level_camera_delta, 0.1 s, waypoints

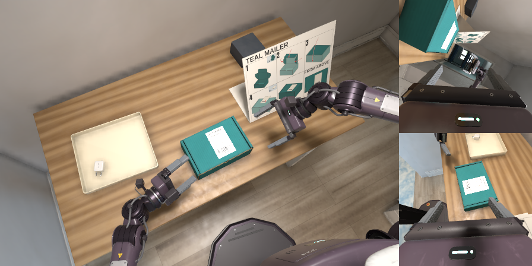R 225 808 341, -67 71 -21, -31 0 95, 110. L -33 828 206, 75 10 66, -18 -92 35, 110. Base. Camera 1025, 0 93 38, 100 0 0

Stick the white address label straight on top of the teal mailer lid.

done
